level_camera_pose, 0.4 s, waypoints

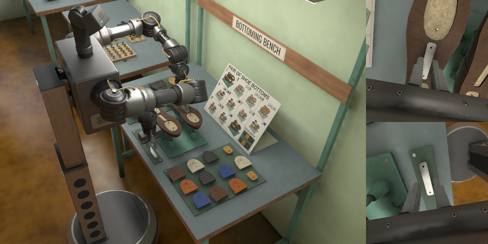R -154 1273 1259, 5 100 2, -87 5 -49, 26. L 10 1165 1463, 12 97 -20, -87 0 -49, 15. Base. Camera 1315, 0 66 75, 100 0 0
R461818565505600502413505451026 L503791616512597480413500451015 B500500500

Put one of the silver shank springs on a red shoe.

L503793616512597480413500451013
